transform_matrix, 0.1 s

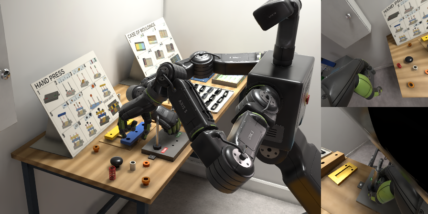R 400 17 39, 3 -43 -90, -100 -5 -1, 14, tips 15 26 124, 15 67 126, 7 44 74, -10 41 66, -21 39 60. L 342 420 231, 0 -1 -100, -94 -34 0, 26, tips 15 -18 124, 15 -75 125, 6 -43 74, -10 -40 66, -22 -39 60. Base. Camera -176 1340 828, 39 -81 -43, -90 -44 2
right matrix: 0.038 -0.999 0.025 0.400 -0.902 -0.046 -0.429 0.017 0.429 -0.006 -0.903 0.039; gripper: 0.014; thumb: 0.015 0.026 0.124; index: 0.015 0.067 0.126; middle: 0.007 0.044 0.074; ring: -0.010 0.041 0.066; little: -0.021 0.039 0.060
left matrix: 0.343 -0.940 0.002 0.342 -0.939 -0.343 -0.011 0.420 0.011 0.002 -1.000 0.231; gripper: 0.026; thumb: 0.015 -0.018 0.124; index: 0.015 -0.075 0.125; middle: 0.006 -0.043 0.074; ring: -0.010 -0.040 0.066; little: -0.022 -0.039 0.060
base: 0.000 0.000 0.000

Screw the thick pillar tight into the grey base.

right matrix: -0.246 -0.964 -0.100 0.401 -0.873 0.265 -0.410 0.017 0.422 -0.013 -0.907 0.038; gripper: 0.011; thumb: 0.015 0.030 0.124; index: 0.015 0.068 0.125; ring: -0.010 0.041 0.065; little: -0.021 0.040 0.059
left matrix: 0.343 -0.939 0.003 0.343 -0.939 -0.343 -0.010 0.420 0.010 0.001 -1.000 0.231; thumb: 0.015 -0.018 0.125; index: 0.015 -0.076 0.125; middle: 0.006 -0.043 0.075
